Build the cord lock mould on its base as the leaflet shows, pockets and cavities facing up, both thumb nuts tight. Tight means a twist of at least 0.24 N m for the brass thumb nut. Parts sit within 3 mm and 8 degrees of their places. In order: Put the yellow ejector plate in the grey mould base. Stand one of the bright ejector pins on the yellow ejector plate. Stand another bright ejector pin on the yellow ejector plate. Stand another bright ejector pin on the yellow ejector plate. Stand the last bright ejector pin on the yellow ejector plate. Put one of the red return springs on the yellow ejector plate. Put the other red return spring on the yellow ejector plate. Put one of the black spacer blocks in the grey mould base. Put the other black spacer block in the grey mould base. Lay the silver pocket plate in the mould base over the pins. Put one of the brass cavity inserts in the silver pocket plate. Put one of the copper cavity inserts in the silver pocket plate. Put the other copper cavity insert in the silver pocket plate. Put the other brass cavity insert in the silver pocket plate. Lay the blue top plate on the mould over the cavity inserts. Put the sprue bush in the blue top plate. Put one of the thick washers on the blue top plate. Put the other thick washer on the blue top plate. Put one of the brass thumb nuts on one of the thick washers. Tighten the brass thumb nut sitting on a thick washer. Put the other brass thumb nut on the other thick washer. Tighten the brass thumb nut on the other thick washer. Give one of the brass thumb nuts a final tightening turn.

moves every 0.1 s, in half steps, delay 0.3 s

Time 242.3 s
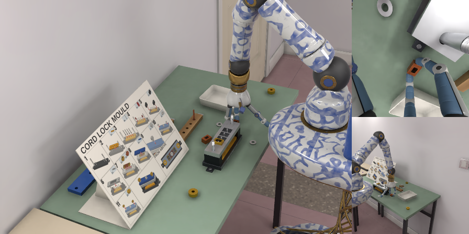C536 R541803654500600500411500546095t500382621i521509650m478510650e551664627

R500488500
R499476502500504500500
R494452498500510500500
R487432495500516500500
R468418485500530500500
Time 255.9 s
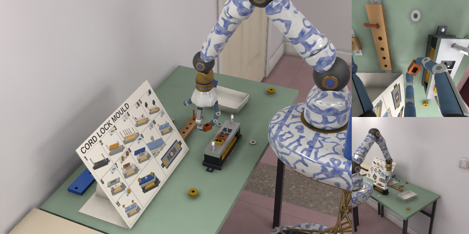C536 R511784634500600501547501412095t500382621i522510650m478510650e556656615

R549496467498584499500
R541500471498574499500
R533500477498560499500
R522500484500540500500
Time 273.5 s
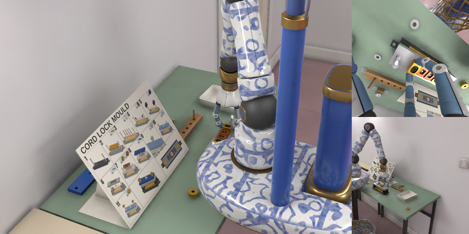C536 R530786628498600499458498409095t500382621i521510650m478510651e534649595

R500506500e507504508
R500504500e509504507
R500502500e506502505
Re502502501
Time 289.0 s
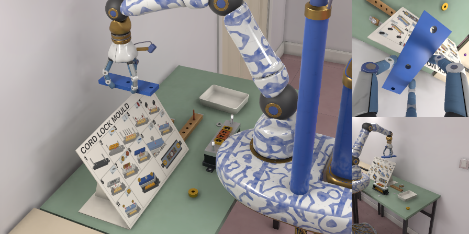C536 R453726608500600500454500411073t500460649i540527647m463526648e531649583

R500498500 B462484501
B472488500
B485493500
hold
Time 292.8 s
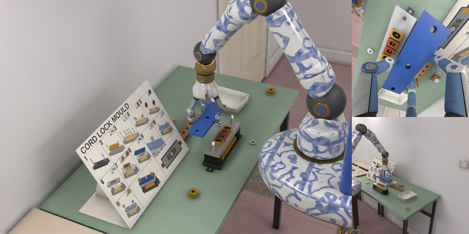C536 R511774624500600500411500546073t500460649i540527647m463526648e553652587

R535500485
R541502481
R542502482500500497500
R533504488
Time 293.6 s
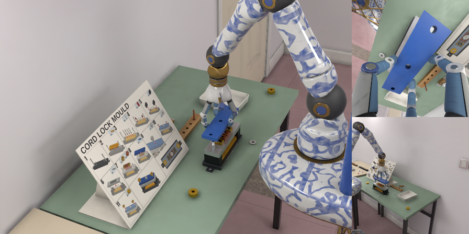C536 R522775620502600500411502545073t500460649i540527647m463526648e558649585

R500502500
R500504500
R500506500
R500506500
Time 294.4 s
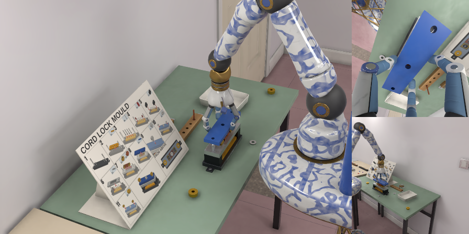C536 R523779619502600500411502545073t500460649i540527647m463526648e556650586

R502504501
R502512501
R500514500
R500510500
R503506500
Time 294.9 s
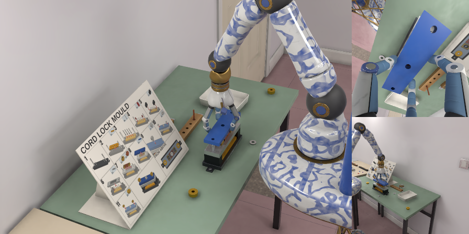C536 R524780619502600500411502545073t500460649i540527647m463526648e555651587

R502506501
hold
hold
R500506500
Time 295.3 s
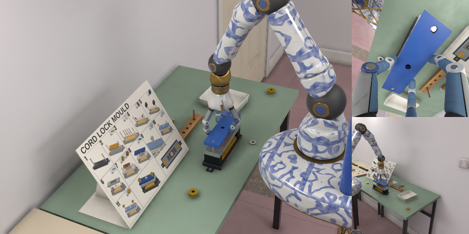C536 R524782619502600500411502545073t500460649i540527647m463527648e554651587

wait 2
R496500502
R493496502
R492496504
R495498503
R504498501
R512498497
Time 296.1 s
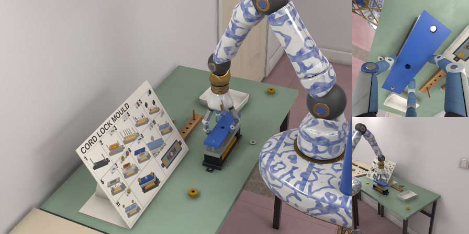C536 R523782619502600499411502545073t500460649i540526647m463526648e554652587

R512498497
R507500501
R496500505
R491500508
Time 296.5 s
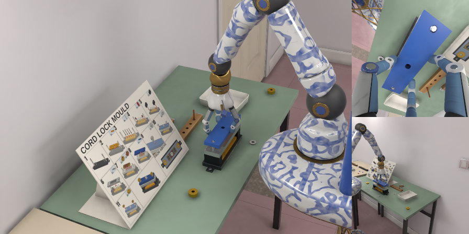C536 R524782619502600500411502545073t500461649i540528648m464527648e555651587

R493500505
R500500500
R501504498
R501506498500498500500
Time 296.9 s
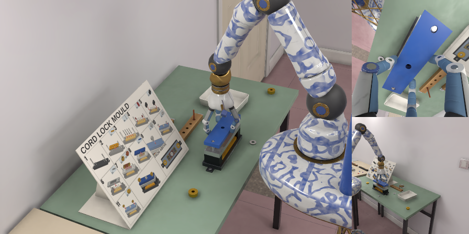C536 R523782619502600499411502545073t500460649i541527647m464526648e554652587

hold
hold
hold
hold
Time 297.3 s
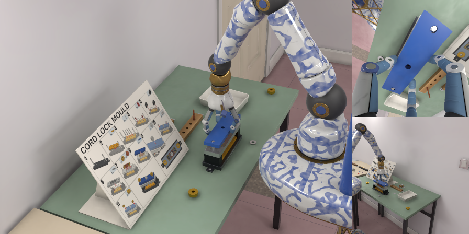C536 R523782619502600500411502545073t500460649i540527647m464526648e554652587

hold
R505500497
R509496495
hold
R504496498
R496498502
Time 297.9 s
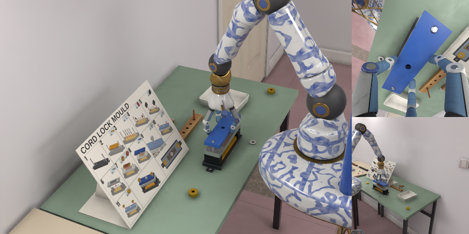C536 R524782619502600500411502545073t500462649i540529647m463527648e555651587

R489498507
R489498507
hold
R504496501
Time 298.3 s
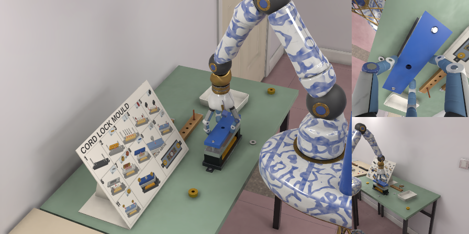C536 R524782619502600500411502545073t500461649i540529648m463527648e555651587

R512498497
R512498497
hold
R498498503
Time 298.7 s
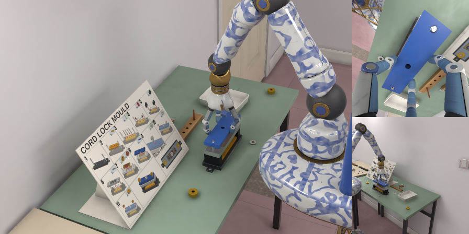C536 R524782619502600500411502545073t500460649i540527648m464526648e555652587

R491498508
R490498510
R495498506
R506498502
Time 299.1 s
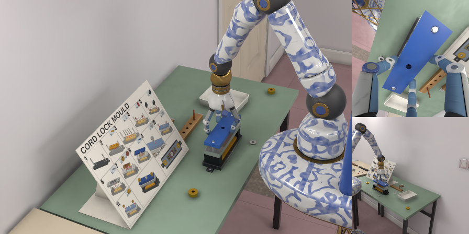C536 R524782619502600499411502545073t500461649i540528648m464527648e555651587

R511498499
R507498498
R500498500
R497500500
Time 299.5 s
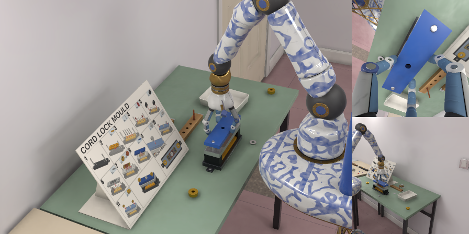C536 R524782619502600499411502545073t500460649i541527648m464526648e555652588

R499502502
R500502500
hold
hold
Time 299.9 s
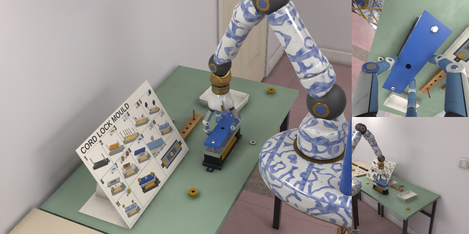C536 R524782619502600500411502545073t500461649i540528648m464527648e554652588

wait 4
R500500500
R500504500
R500506500
R500506500
R500506500
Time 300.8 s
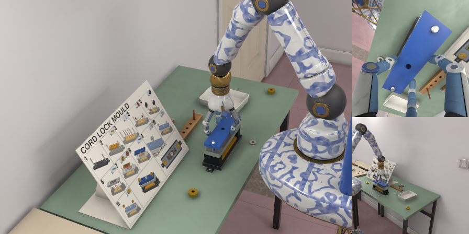C536 R524783619502600500411502545073t500461649i540528648m464527648e554652588

R500504500
hold
hold
Rt500496499i506504500m491505500
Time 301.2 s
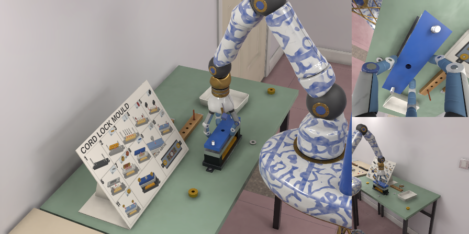C536 R524785619502600500411502545073t500461649i540528648m464527648e553653589

Rt500476499i511506500m484509499
Rt500473499i515508499m483509499
R500502500t500475498i508503499m488506499
Rt500495497i500497499m499498499
Rt500506499i496495500m503494500
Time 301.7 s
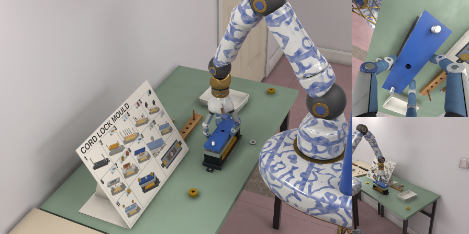C536 R524785619502600500411502545085t500455649i544530648m458530648e553653589

Rt500510500i496495500m504494500
Rt500507500i498497500m502496500
hold
hold
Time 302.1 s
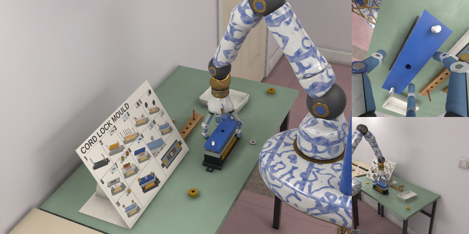C536 R524785619502600500410502545106t500437647i550531647m449533647e552653589

Ri499498500
Ri499497499
R502498501i499496499
R502490501i499496499
R501480498
R501472498i499497501
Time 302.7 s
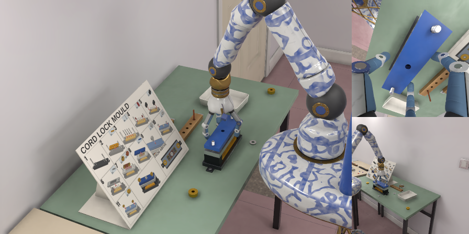C536 R524785619502600500411502545097t500443647i548528646m451529647e553653589

R500470500i500499502
R500476500i500502501m500499500
R500482500
hold
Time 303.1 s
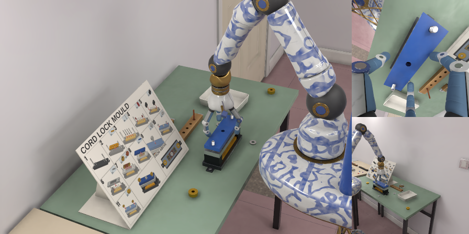C536 R524781619502600500411502545095t500443647i548525646m451529647e556651587

Ri501501500
hold
hold
R496490505t500505500i496498500m505498500
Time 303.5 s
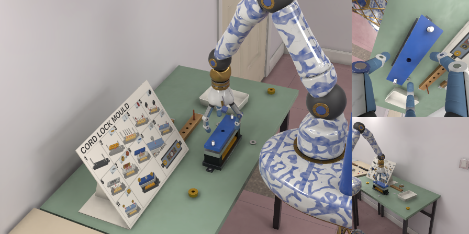C536 R524778619502600500410502545096t500443647i548527647m451528647e557650586

R490482510t500511500i491495500m509495500
R474472523t500511500i491495500m510494500
R456468539t500509500i490495500m510494500
R436472559t500510500i490494500m510494500
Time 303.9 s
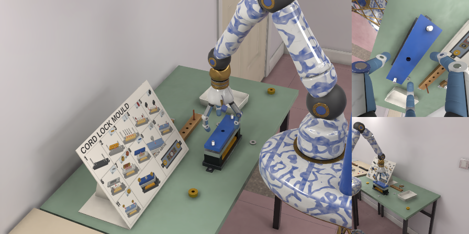C536 R523777620502600500410502545092t500446647i547527647m453527647e557649586

R422482573t500512500i489494500m511494500
R410496582502502501500t500512500i489494500m511494500
R407514582t500506499i495497499m505497499e434566545
R411532580t500508498i489494497m510494497e433578549
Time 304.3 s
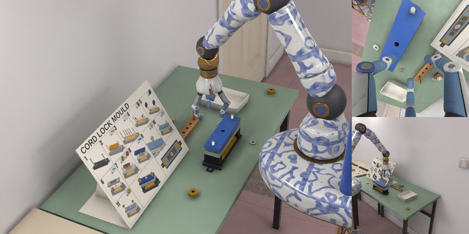C536 R512771629502600499411502545065t500459647i535520647m465520647e555651588

R414546577500500503500t500503500i497498500m502499500e438590553
R418558575t500504500i497498500m503498500
R425566568502500504500t500505499i493496498m506496498
R442564554t500516494i479488490m520488491
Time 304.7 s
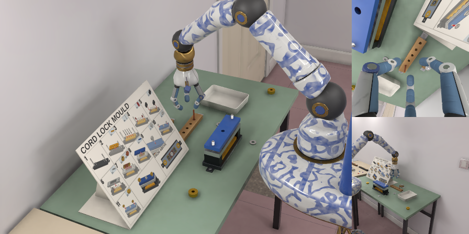C536 R493775647503600499411503545041t500470646i524514646m475514645e542665597

R456556539t500502500i497498499m502499500
R472540526502500504500t500496502i507504503m494504503
R482524516
R492512507
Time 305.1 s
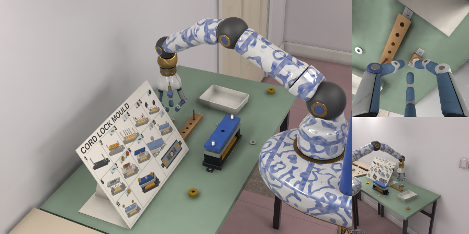C536 R479788660502600499411502546016t500481643i512507642m486508642e531688608

Rm498501501
R500500500
hold
hold
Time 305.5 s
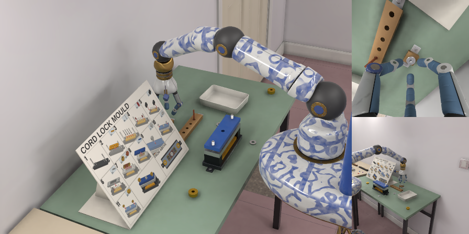C536 R475792663501600499411501546037t500474646i523513646m477513646e529697611

hold
R498506499
R497514498
R497522498
R498528499
R500528500
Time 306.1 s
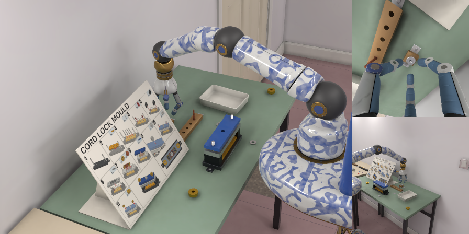C536 R475793663500600500411500546037t500474646i523513647m477513647e528697612

R500526500
R500516500
R500510500
hold
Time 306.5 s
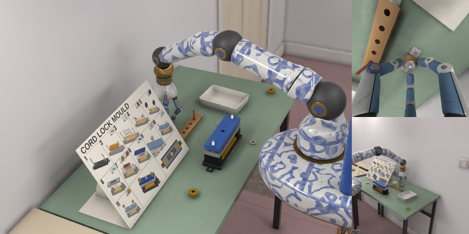C536 R475798663500600500411500546037t500474646i523513647m477513647e528700612

hold
hold
hold
hold
